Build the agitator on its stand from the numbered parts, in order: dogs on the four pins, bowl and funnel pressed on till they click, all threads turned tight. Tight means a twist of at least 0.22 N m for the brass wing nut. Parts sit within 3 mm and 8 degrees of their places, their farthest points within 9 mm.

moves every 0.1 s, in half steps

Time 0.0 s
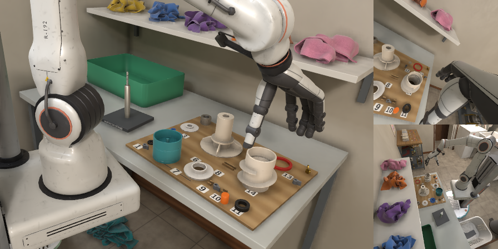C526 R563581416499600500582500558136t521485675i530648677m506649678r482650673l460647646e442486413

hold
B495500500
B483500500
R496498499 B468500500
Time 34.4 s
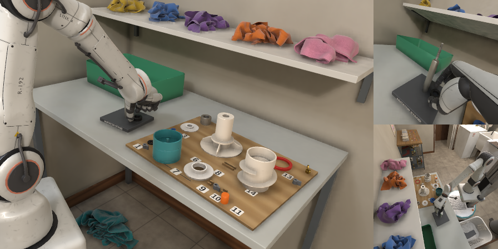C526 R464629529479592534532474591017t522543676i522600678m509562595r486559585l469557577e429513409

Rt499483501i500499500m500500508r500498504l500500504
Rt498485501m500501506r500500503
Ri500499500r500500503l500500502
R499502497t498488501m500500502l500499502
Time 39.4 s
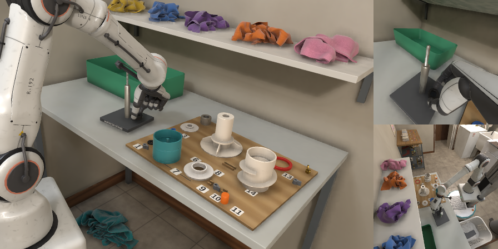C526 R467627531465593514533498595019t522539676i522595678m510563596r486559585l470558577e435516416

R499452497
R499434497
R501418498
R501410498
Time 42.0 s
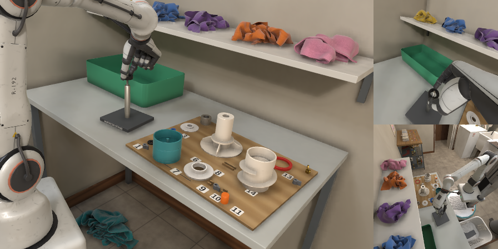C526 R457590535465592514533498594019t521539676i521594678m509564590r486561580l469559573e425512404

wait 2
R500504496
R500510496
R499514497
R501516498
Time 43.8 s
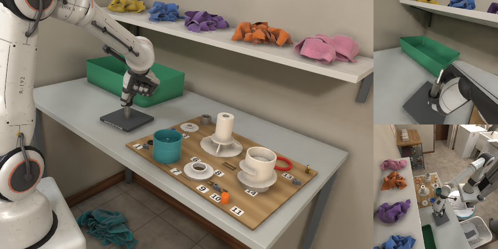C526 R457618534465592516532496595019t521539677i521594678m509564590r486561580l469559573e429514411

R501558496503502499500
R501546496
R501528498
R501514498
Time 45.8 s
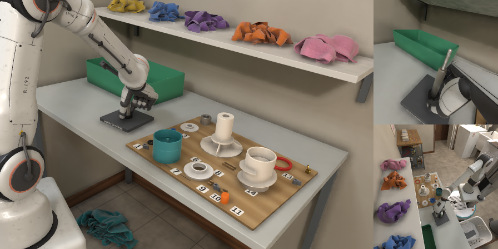C526 R457629534467593519539496592028t522533676i521599678m509564590r486561580l469559573e430514414

R526468499t500498500m500500509r500499507l500499506
R551468502500502500500t500501500i500501500m499500508r500499504l500499503
R580474502m500498506r500500503l500500502
R595480503500502500500m500499505
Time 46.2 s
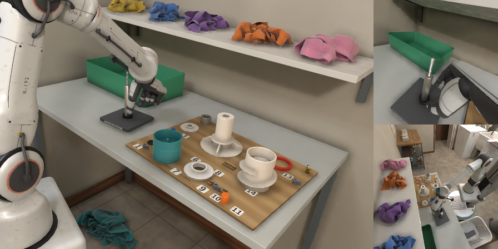C526 R467623535467593519540496591031t521530677i521603678m509562603r486558588l469557580e432515414

R604484502499504502500r500500503l501500502
R603488504497506501500r500500503l501500502
R605490505l500500502
R603490504498504499500r500499502l500500502
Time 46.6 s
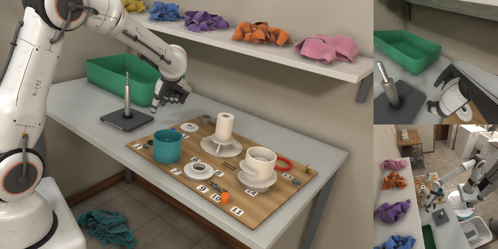C526 R490620536466592518543498590031t521530677i521603678m509561605r486558592l469557583e442519420

R604492502498506499500r500499502l500499502
R602492502l501499501
R601494504500504500500l501499501
R601496504500506500500
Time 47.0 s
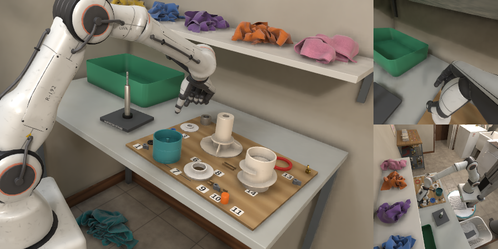C526 R513619537466592518545499589031t521530677i521603678m509561605r486557594l470556584e454526426

R597498504498506499500
R587500503
R568506502
R547510500
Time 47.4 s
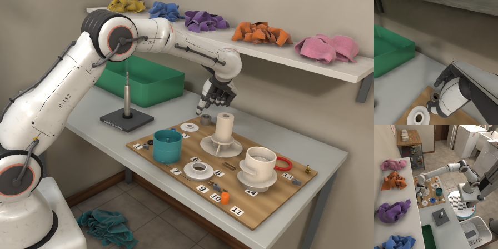C526 R532620538466593517547501588031t521530677i521603678m509561605r486557594l470555585e466536431

R523510500
R507508498
R501504498
hold
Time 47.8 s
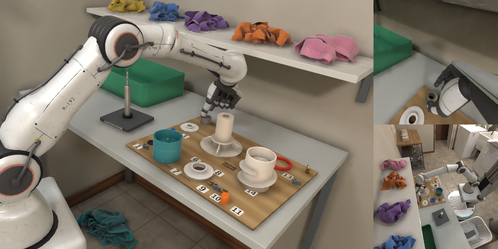C526 R536622538467593518548500588031t521530677i521603678m509561605r486557594l470555585e468538432

hold
R498498499
hold
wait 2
R498498499
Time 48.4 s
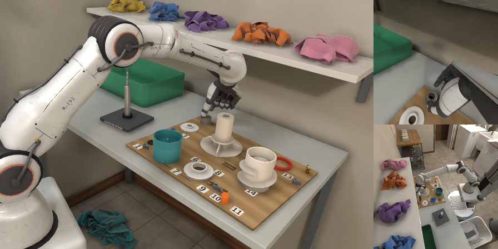C526 R536623538467593518548500588031t521530677i521603678m509561605r486557594l470555585e468538432

hold
hold
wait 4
R497506497
R494516498500502500500
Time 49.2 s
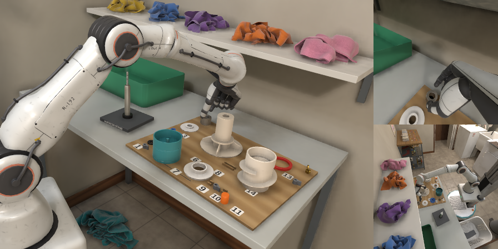C526 R535624538467593518548500588031t521530677i521603678m509561605r486557594l470555585e468538432

R494524498
R497526497
R499522497
R501512498
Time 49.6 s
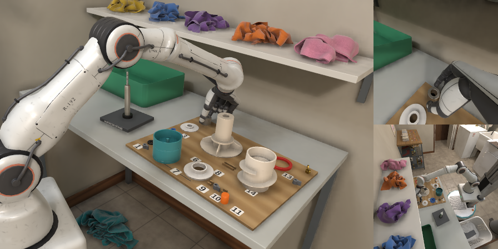C526 R535629538467593518548500588031t521530677i521603678m509561605r486557594l470555585e468539432

hold
R499498497
R499498497
hold
Rt500504500i500496500
Rt500509500i500494500
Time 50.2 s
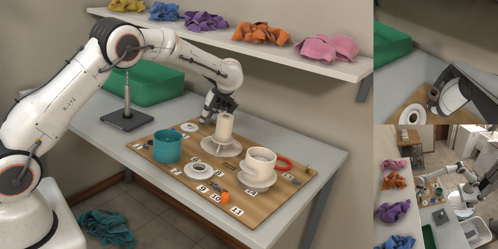C526 R535630538467593518548500587027t521532677i522601678m509561605r486557594l470555585e468539432

Rt500506500i500494500
Rt500505500i500494500
Rt500501499i500497499
Rt501507498i501492498m500500498r500500498l500500498
Rt501514496i502486496m500500495r500500496l501500496
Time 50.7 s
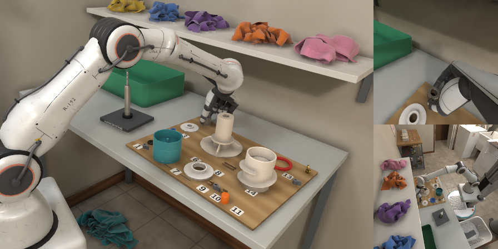C526 R535630538467593518548500587020t522537676i522596678m509561604r486557593l470555584e468539433

Rt501518496i502483496r500500496
Rm500500495r500500496l501501496
Rm500500495r500500496l501501496
Rr499500496
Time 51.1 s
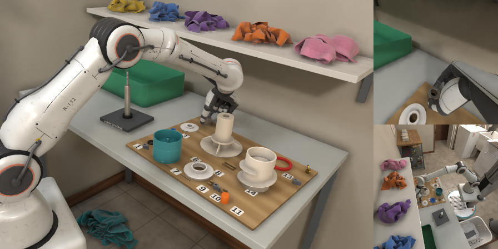C526 R535630538467593518548500587019t522538676i522595678m509562597r487557587l471556578e468539433

Rm500500496r499501496l500501497
Rm500500496r500501496l500501497
hold
R499494497m500501496r500501496l500501497
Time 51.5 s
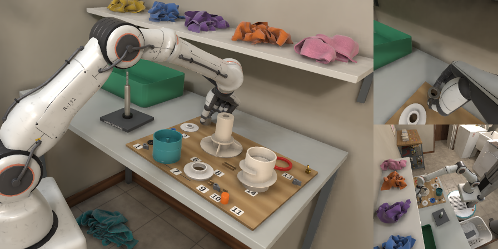C526 R535630538467593518548500587019t522538676i522595678m509562593r486557583l470557575e468539433

R499488497
R498480499
R494472498m500502499r499502499l500501499
R476456495
